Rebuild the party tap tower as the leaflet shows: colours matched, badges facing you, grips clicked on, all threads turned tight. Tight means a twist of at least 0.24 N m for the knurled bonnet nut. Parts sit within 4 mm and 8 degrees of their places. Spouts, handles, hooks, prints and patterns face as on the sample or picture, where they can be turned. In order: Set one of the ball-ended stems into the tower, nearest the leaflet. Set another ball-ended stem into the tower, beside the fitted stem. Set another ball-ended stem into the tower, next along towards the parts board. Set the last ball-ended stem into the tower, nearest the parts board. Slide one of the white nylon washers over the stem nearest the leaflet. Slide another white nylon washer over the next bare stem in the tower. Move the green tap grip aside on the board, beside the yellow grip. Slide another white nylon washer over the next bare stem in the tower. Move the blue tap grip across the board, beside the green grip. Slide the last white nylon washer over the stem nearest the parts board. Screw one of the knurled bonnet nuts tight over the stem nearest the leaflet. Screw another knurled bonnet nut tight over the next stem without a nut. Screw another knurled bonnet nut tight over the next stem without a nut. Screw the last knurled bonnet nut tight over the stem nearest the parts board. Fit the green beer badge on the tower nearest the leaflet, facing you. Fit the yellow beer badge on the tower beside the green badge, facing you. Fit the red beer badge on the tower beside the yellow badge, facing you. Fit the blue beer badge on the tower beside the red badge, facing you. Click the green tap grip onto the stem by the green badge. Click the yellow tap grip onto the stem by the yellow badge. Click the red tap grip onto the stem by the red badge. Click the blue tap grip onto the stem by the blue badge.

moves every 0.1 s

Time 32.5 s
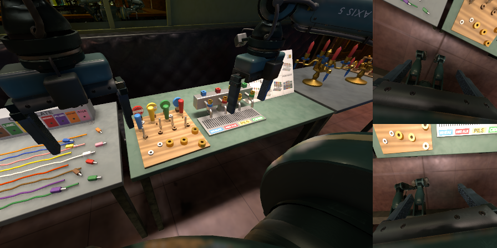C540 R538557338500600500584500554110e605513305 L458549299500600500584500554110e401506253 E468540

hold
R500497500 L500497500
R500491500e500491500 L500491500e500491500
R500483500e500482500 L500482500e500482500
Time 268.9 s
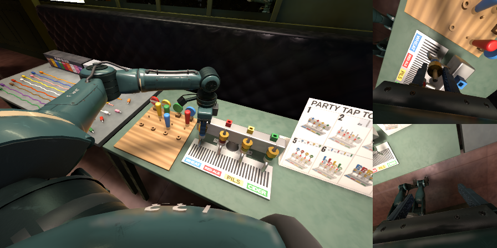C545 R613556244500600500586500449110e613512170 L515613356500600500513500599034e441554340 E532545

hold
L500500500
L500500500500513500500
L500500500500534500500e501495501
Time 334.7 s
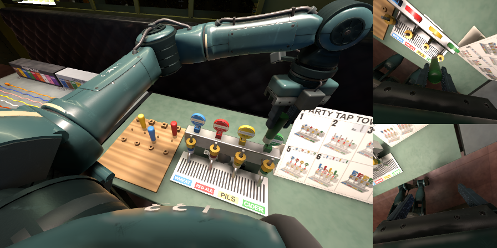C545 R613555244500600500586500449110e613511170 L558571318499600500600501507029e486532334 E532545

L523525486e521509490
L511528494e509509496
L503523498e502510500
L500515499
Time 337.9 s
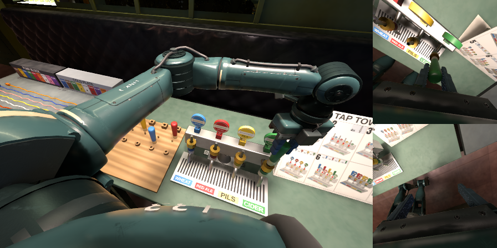C545 R613555244500600500586500449110e614511170 L565591314500600501600500505029e493542332 E532545

L500506500
L500500500
L500496500500500500500
L500494500
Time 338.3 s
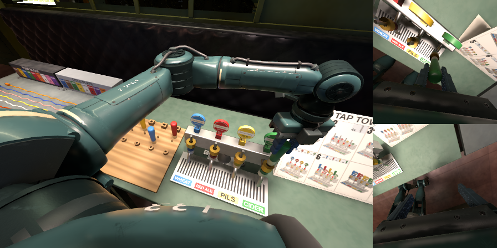C545 R613555244500600500586500449110e613511169 L564591314499600501600501505029e492542332 E532545

hold
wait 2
L500499500
L500501500500500500515
hold
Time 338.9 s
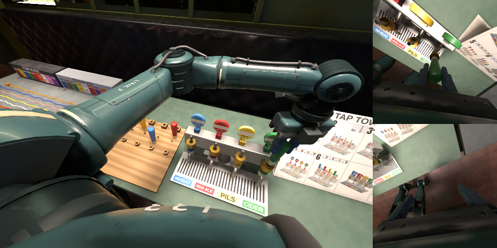C545 R613555244500600500586500449110e613511170 L565591314499600501600501505035e492542332 E532545

hold
hold
hold
hold
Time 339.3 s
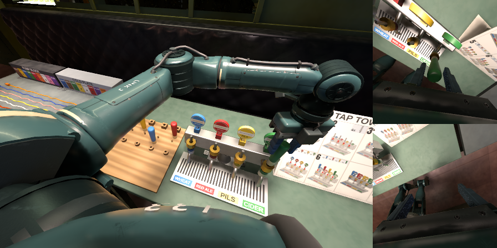C545 R613555244500600500586500449110e613511170 L565591314499600501600501505044e492542332 E532545

L500501500
hold
L500502500
hold
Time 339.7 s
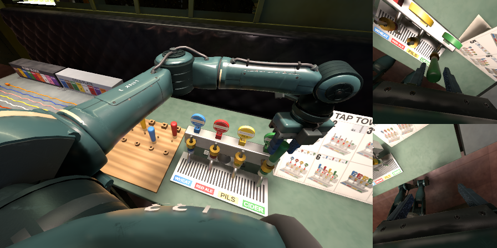C545 R613555244500600500586500449110e613511170 L565591314499600501600501505044e492542332 E532545

hold
hold
hold
hold
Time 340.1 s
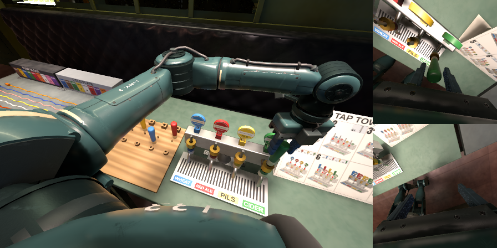C545 R613555244500600500586500449110e613511170 L565591314499600501600501505044e492542332 E532545

hold
L500494500
L500485500e499488500
L500470500
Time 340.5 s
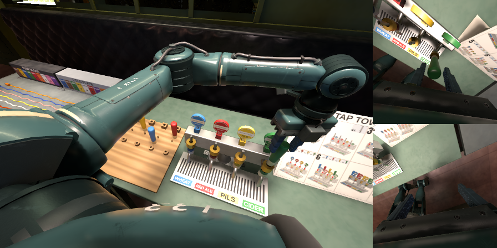C545 R613555244500600500586500449110e613511170 L565587314499600501600501505044e492540332 E532545

L497460502
L486459508
L473468517
L461487524
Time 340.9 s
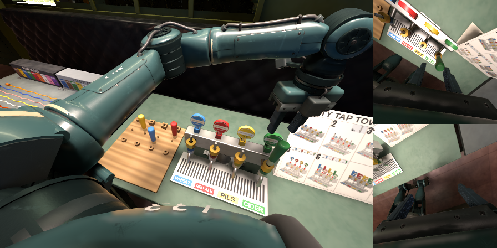C545 R613555244500600500586500449110e613511170 L557572319500600501600500505044e487532334 E532545

L454505527
L452514528500500500500e448509518
L452515528e447509514
L452516528e447511510
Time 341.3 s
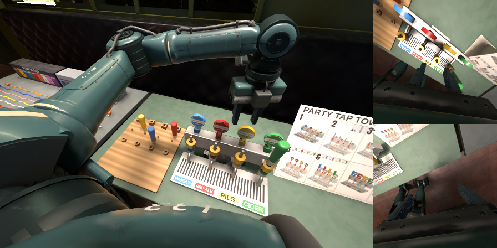C545 R613555244500600500586500449110e613512170 L536578330500600501600500505044e466536341 E532545

L452516528e449510505
L452515528e449509502
L452514528e450509498
L452514528e451506495
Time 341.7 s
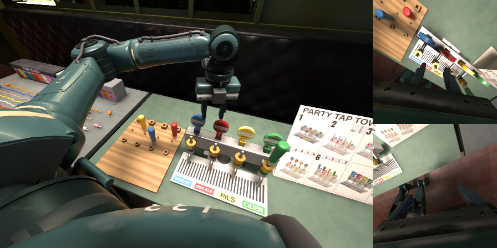C545 R613555244500600500586500449110e613511170 L516584342500600500600500505044e444540342 E532545

L451517528
L453514529
L452515528
L452515528
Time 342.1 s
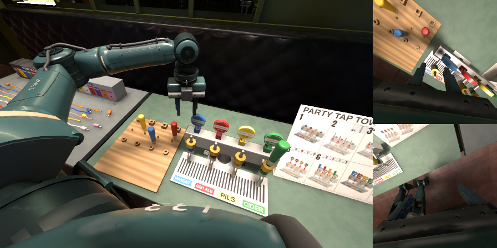C545 R613555244500600500586500449110e613511170 L495590353500600500600500505044e424543337 E532545

L452515528
L451515529
L451515528
L452515528
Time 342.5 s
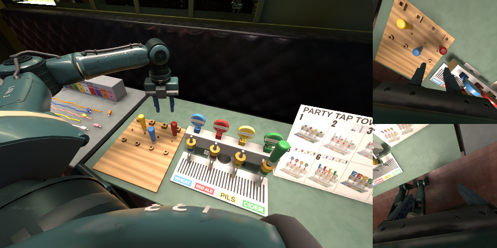C545 R613555244500600500586500449110e613511170 L475597365501600500600499505044e410545329 E532545

L452515528
L452515528e482497487
L452515528
L456518526
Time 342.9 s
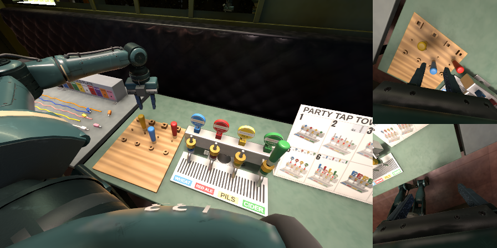C545 R613555244500600500586500449110e613511170 L454603377501600500600499505044e402544323 E532545

L461523522500500501500
L473526515
L485526508
L494520503
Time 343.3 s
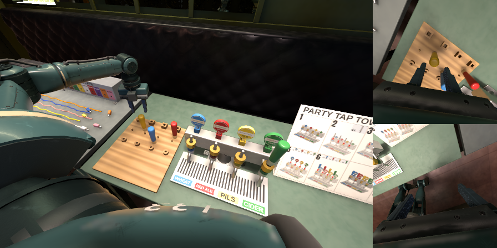C545 R613555244500600500586500449110e613511170 L444614382501600499600500505044e401546322 E532545

L498513502
L500506501
L500502500
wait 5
L501499500
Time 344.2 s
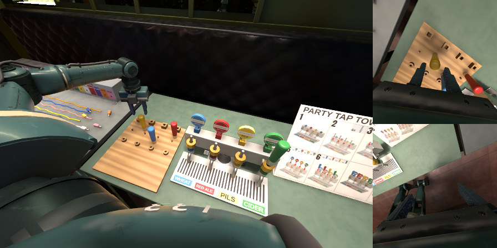C545 R613555244500600500586500449110e613511170 L444616382500600500600500505044e401547322 E532545

hold
hold
L500500500
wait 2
L500504500
L500509500
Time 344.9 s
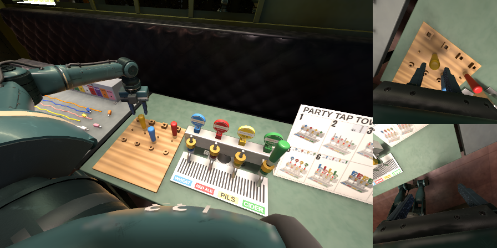C545 R613555244500600500586500449110e613511170 L444616382500600500600500505044e401547322 E532545

L500517500
L500522500
L500522500
L499520500
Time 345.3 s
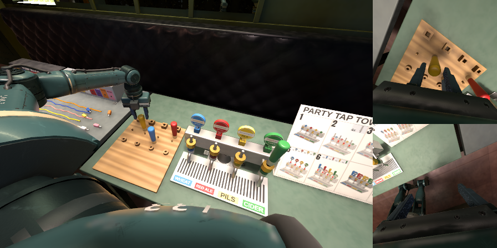C545 R613555244500600500586500449110e613511170 L444625382500600500600500505044e403549323 E532545

L500514500
L500509500
hold
L500501500
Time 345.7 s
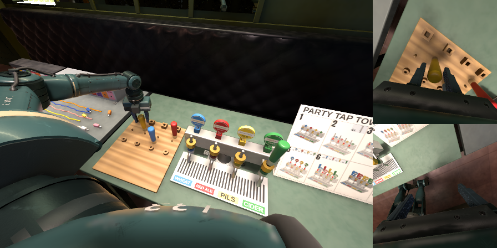C545 R613555244500600500586500449110e613511170 L444629383500600500600500505044e403551324 E532545

hold
L500500500500500500460
L500500500500500500460
L500500500500500500460
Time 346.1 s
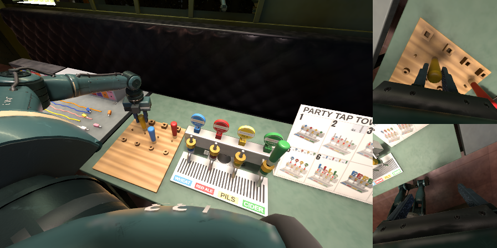C545 R613555244500600500586500449110e613511170 L444629383500600500600500505030e403551324 E532545

hold
hold
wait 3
L500493500
L500484500
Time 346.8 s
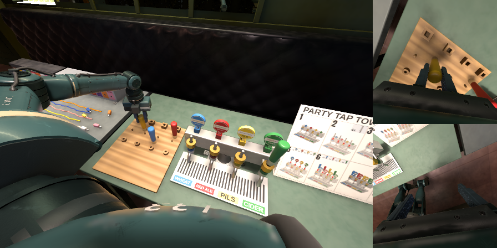C545 R613555244500600500586500449110e613511170 L444628382500600500600500505029e403550324 E532545

L500470500
L500457500
L500447501
L501443500e495486497
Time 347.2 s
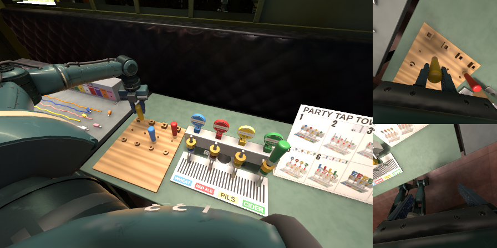C545 R613555244500600500586500449110e613511170 L444611383500600500600500505029e401546322 E532545

L503442499e497485499
L507445496
L521455488
L535466479
